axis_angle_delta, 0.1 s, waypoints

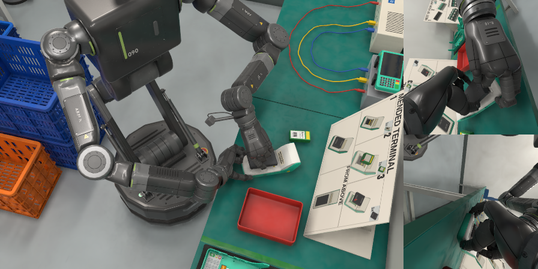R 482 75 22, 37 73 -58, -89 46 1, 71, tips 14 4 124, 23 90 125, 6 90 125, -10 42 56, -22 42 51. L 506 118 58, 20 34 -92, -88 48 -2, 31, tips 15 -15 124, 15 -78 125, 6 -45 63, -10 -43 56, -22 -42 51. Base. Camera 896 -366 1140, -45 30 -84, 61 79 -4

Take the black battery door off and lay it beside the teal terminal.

right position: 0.1 0.0 -0.1; rotation: -0.44 0.83 0.34 0.2; gripper: 5.6; thumb: 0.3 3.1 -0.3; index: -0.1 -1.5 0.0; middle: 0.0 -1.4 -0.2; ring: 0.1 -0.1 0.1; little: 0.1 -0.1 0.1
left position: 0.9 1.6 1.4; rotation: 0.27 -0.68 -0.69 0.2; gripper: 1.6; thumb: 0.2 -2.9 -0.7; index: 0.3 2.8 -0.6; middle: 0.0 0.0 0.0; ring: 0.0 0.2 0.0; little: 0.1 0.1 0.0
base: 0.0 0.0 0.0
